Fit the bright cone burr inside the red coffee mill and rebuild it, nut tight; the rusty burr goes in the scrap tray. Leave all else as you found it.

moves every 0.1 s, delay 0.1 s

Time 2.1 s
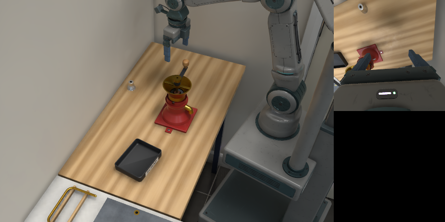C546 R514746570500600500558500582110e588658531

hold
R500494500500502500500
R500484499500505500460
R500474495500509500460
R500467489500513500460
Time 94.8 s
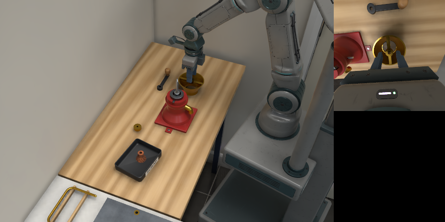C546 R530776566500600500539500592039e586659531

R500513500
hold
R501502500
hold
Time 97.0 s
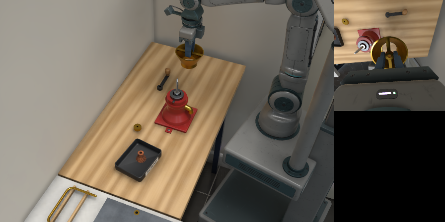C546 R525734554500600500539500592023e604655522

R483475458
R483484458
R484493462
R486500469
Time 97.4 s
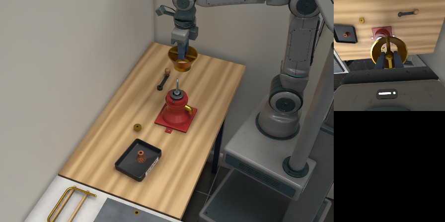C546 R518725537500600501539499592023e604655520

R491510479
R495520488
R498527495
R499528499
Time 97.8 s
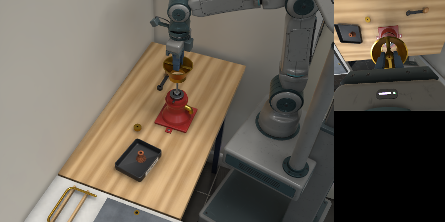C546 R515731529500600500539500592023e601655520

R500524500
R500517500
R501508500
hold
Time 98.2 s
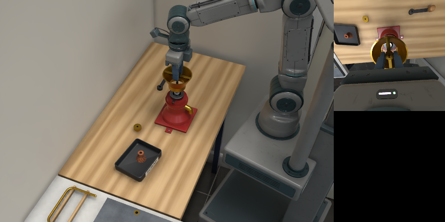C546 R515740529500600500539500592023e598656520

hold
R500500500
hold
R500502500
R500504500
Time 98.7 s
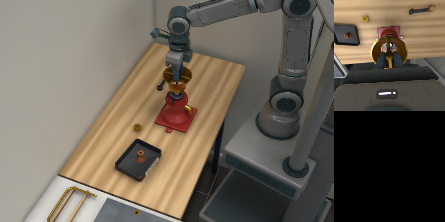C546 R515740529500600500539500592023e598656520

R500505501500501500500
R500505501
R500505500
R500505500
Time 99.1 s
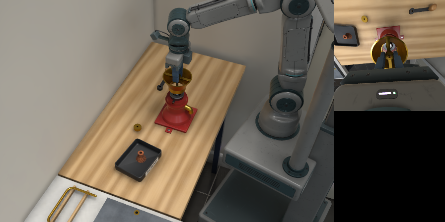C546 R515742529500600500540500592023e598656520

R500504500
R500504500
R500505500
R500506500
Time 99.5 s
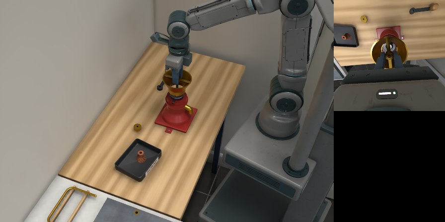C546 R515745529500600500540500592023e597656521

R500505500
R500505500
R500505500
R500505500
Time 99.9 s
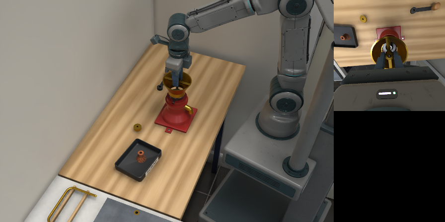C546 R514747529500600500540500592023e596656521

R501505500
R501505500
R500505500
R500505500
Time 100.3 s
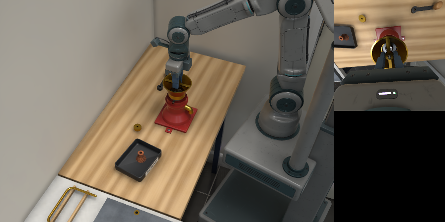C546 R515750529500600500540500592023e595656521

R500505500
R500504500
hold
hold
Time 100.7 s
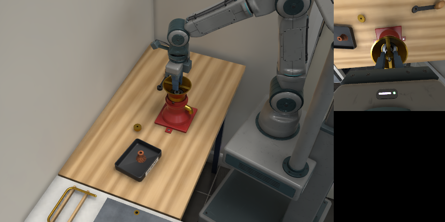C546 R515752529500600500540500592023e594656521

R500499500
hold
hold
hold
R500500500500500500515
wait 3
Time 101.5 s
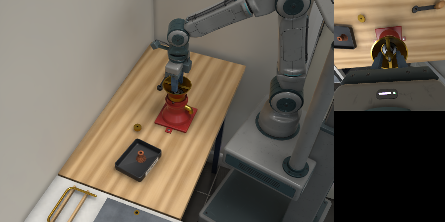C546 R514752529500600500540500592038e594656521

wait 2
R500492500
R500483501
R501474501500499500500
R500469502500497500500
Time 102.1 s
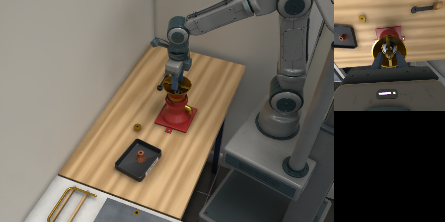C546 R514748529500600500540500592038e596656521

R497473507500491500500
R494481514500486500500
R492491521500483500500
R490498525500482500500
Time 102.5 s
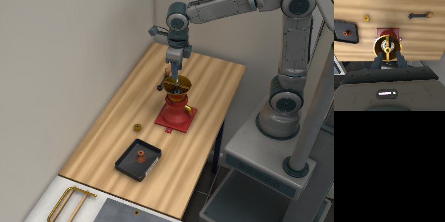C546 R513737532500600500528500596038e598656521

R489503527500481500500
R489506527500481500500
R490508526500482500500
R490509525500482500500
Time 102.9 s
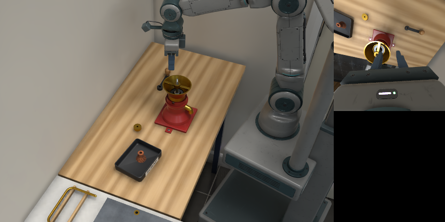C546 R509738543500600500501500600038e592657524

R490512525500481500500
R490513524501481500500
R491515522501482500500
R491518521500482500500
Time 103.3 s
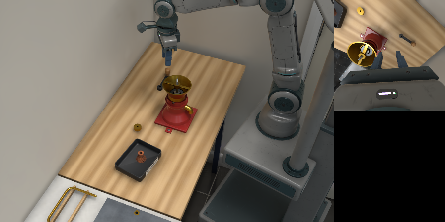C546 R505743553500600500473500596038e585659528

R492520519500481500500
R493522518500481500500
R495523515500481501500
R495525513500482501500
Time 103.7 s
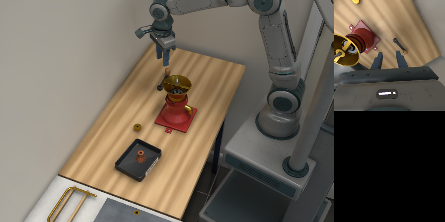C546 R501751561501600500448501585038e578661533

R496526510501482500500
R496527509501481500500
R497528507500481500500
R498528506500482500500
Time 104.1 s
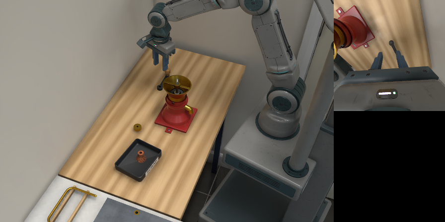C546 R499762566500600500426500568038e573664538

R499529503500482500500
R500528502500482500500
R500526501500487501500
R500522501500492500500
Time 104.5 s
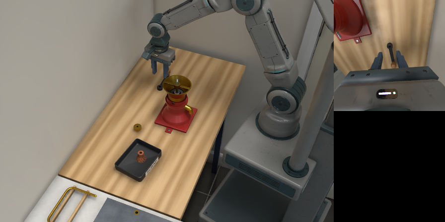C546 R499775568500600500411500545038e568668542

R500513500
R500504500500499500500
hold
R500499500
